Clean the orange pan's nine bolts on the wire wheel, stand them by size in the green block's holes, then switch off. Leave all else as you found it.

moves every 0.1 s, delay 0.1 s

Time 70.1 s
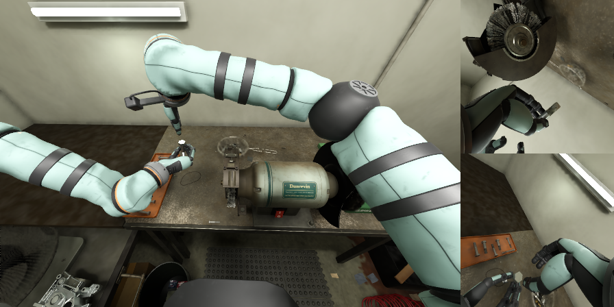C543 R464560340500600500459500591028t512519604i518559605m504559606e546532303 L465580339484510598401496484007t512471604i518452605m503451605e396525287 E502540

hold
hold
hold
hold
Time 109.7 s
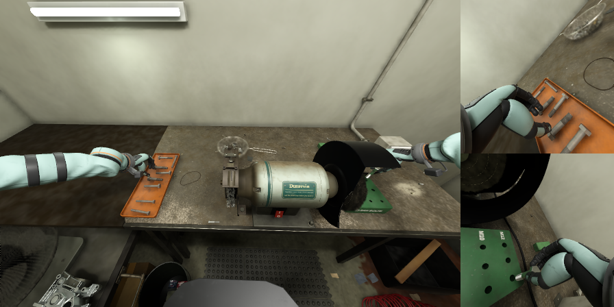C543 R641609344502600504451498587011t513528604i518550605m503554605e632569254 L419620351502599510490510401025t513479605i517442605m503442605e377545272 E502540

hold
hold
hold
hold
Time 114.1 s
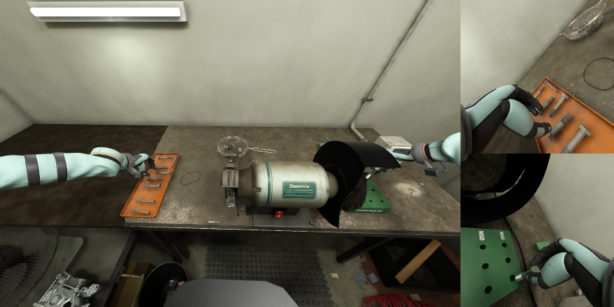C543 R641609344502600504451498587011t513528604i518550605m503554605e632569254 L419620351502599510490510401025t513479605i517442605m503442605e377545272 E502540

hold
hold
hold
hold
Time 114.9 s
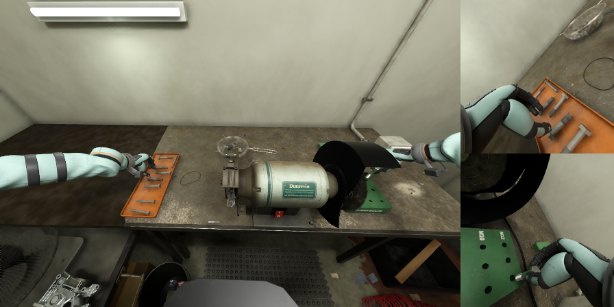C543 R641609344502600504451498587011t513528604i518550605m503554605e632569254 L419620351502599510490510401025t513479605i517442605m503442605e377545272 E502540

hold
hold
hold
Lt500498500m500501500
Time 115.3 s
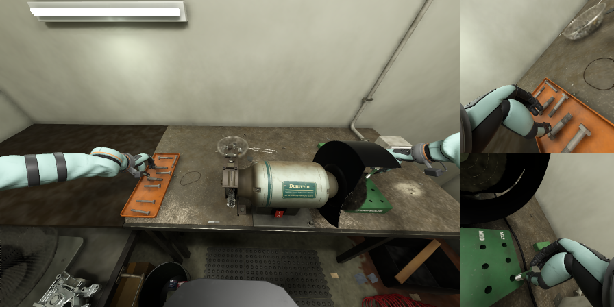C543 R641609344502600504451498587011t513528604i518550605m503554605e632569254 L419620351502599510490510401025t513479605i517442605m503442605e377545272 E502540

R499501497 L500505499t500497500
R498501496 L500510499500499500500t500491498i500504499m500503499
R498500495 L500516498500498500500t500498500i500501500m500501500
R498500495 L500521498500497500500t500501500i500501500
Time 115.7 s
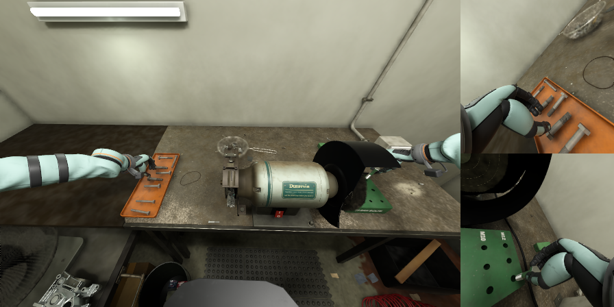C543 R640609343502600504451498587011t513528604i518550605m503554605e632568253 L419622351502599510491510401021t513476604i517443605m503443605e377547272 E502540

L500521499e502505504
L500517499e501503502
L500514499e501502502
L500511499
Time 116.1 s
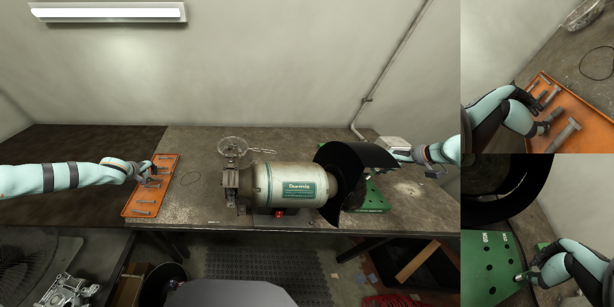C543 R640609342502600504451498587011t513528604i518550605m503554605e633568252 L419630351502600510493510401020t513477604i517444605m503444605e378552274 E502540

L500507499
L500504499501499500500
L500505499
L500505499500500500500
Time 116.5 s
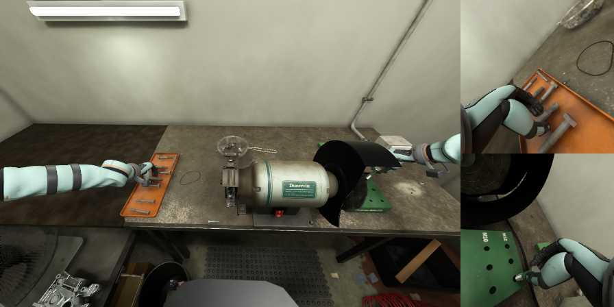C543 R640609342502600504451498587011t513528604i518550605m503554605e633568252 L419632351502599510494510401021t513477604i517444605m503444605e378553275 E502540

hold
hold
hold
hold
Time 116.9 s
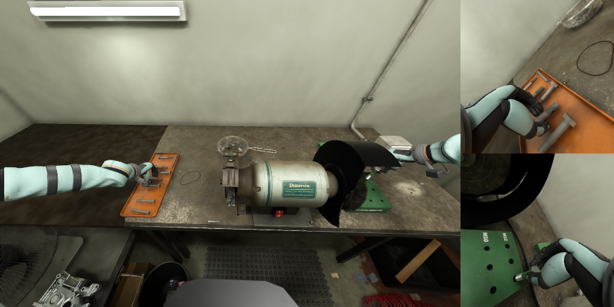C543 R640609342502600504451498587011t513528604i518550605m503554605e633568252 L419632351502599510494510401020t513477604i517444605m503444605e378553275 E502540

Lt500501501
hold
hold
hold
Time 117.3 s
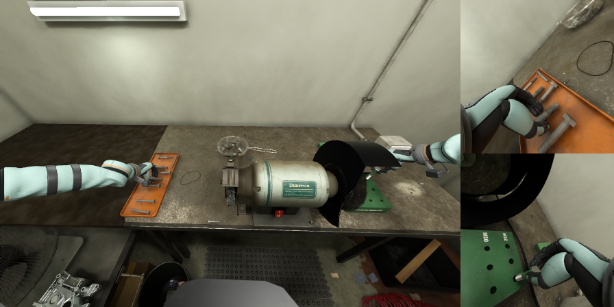C543 R640609342502600504451498587011t513528604i518550605m503554605e633568252 L419632351502599510494510401020t512477605i517444605m503444605e378553275 E502540

Lt501500500i500499500m500501500
L500504499t500495500i500503501m500505500
hold
Lt500495500i500504500m500505500
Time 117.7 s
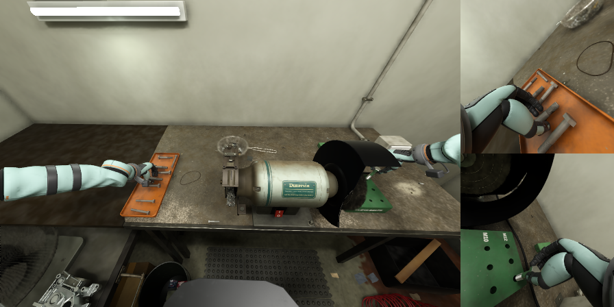C543 R640609342502600504451498587011t513528604i518550605m503554605e632568252 L419632351502599510494510401019t512476605i517444605m503445605e378553275 E502540

L500504500t500494500i500507500m500505500
Lt500494500i500507500m500505500
Lt500499500
Lt501495499i500503499m501502499
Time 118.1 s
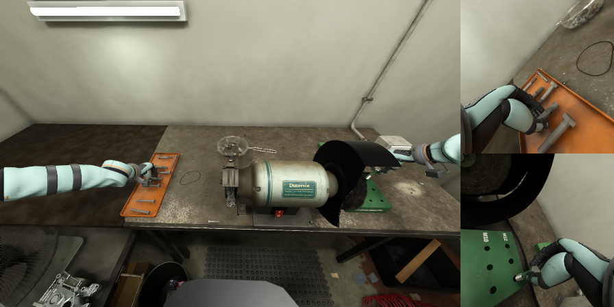C543 R640609342502600504451498587011t513528604i518550605m503554605e633568252 L419632351502599510494510401009t512472605i518450606m503450606e378553275 E502540

Lt501489496i500506497m501503498
L500503499t502482494i500509496m501505497
L500501499t502481492i499511495m500506497
L500496499t502482493m500507497
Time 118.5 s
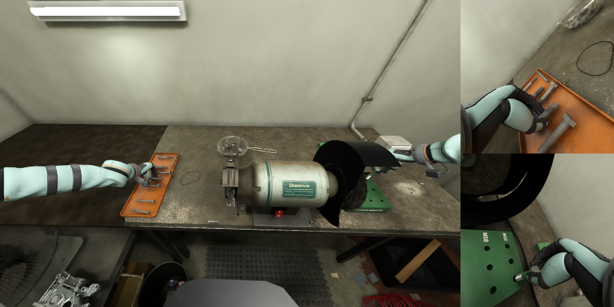C543 R640609342502600504451498587011t513528604i518550605m503554605e633568252 L419632351502599510494510401008t513471605i518451606m504451606e378553275 E502540

L500489499
L500484499
L500482499
L500485499
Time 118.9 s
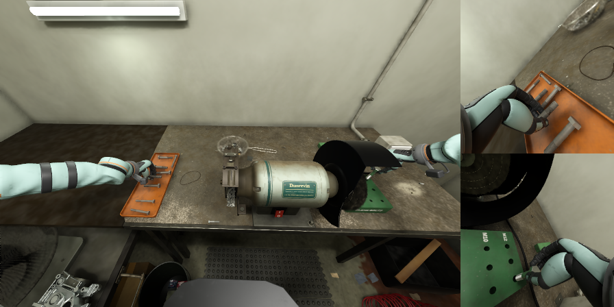C543 R640609342502600504451498587011t513528604i518550605m503554605e633568252 L419628351502599510494510401007t513470604i517451605m503451605e378550274 E502540

L500490500
hold
L501500499
hold
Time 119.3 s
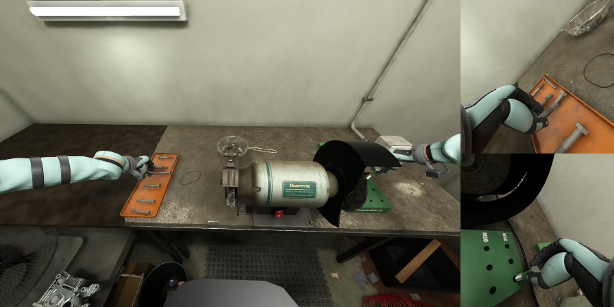C543 R640609342502600504451498587011t513528604i518550605m503554605e633568252 L419623351502599510494510401007t513470604i517451605m503451605e377547272 E502540

hold
hold
hold
hold
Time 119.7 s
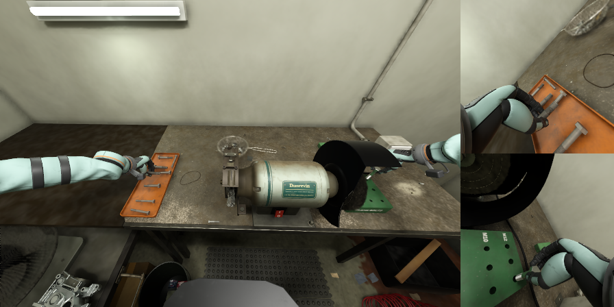C543 R640609342502600504451498587011t513528604i518550605m503554605e633568252 L419623351502599510494510401007t513470604i517451605m503451605e377547272 E502540

hold
hold
hold
hold
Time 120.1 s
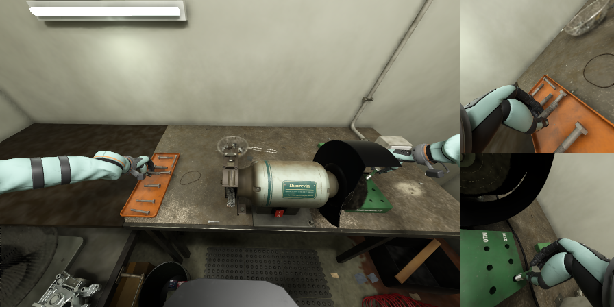C543 R640609342502600504451498587011t513528604i518550605m503554605e633568252 L419623351502599510494510401007t513470604i517451605m503451605e377547272 E502540

hold
hold
hold
hold
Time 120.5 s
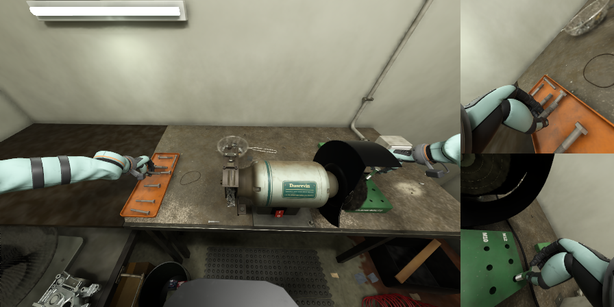C543 R640609342502600504451498587011t513528604i518550605m503554605e633568252 L419623351502599510494510401007t513470604i517451605m503451605e377547272 E502540

hold
Lt501483494
hold
hold
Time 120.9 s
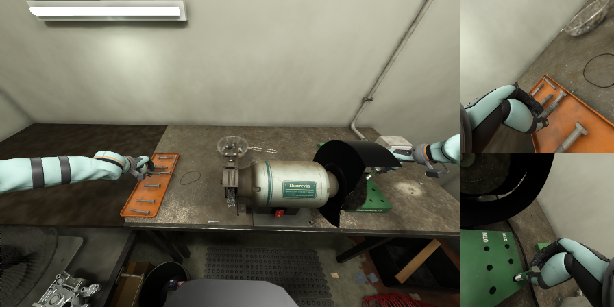C543 R640609342502600504451498587011t513528604i518550605m503554605e633568252 L419623351502599510494510401007t513470604i517451605m503451605e377547272 E502540

hold
hold
hold
hold
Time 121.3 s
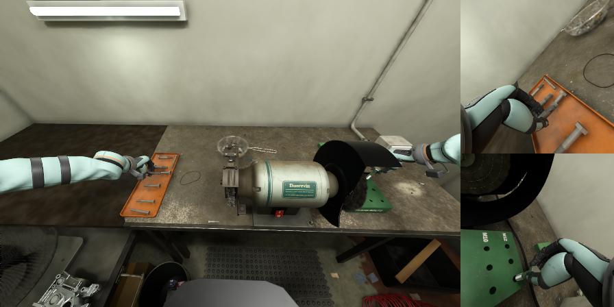C543 R640609342502600504451498587011t513528604i518550605m503554605e633568252 L419623351502599510494510401007t512470605i517451605m503451605e377547272 E502540

hold
hold
hold
hold
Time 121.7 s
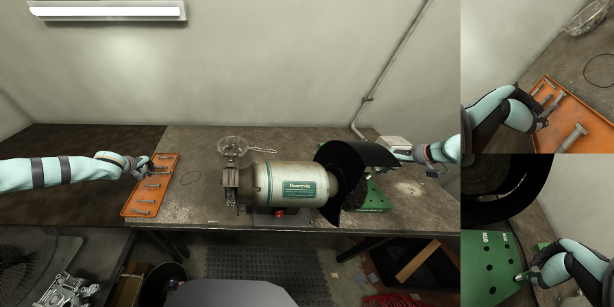C543 R640609342502600504451498587011t513528604i518550605m503554605e633568252 L419623351502599510494510401007t512470605i517451605m503451605e377547272 E502540

hold
hold
hold
hold
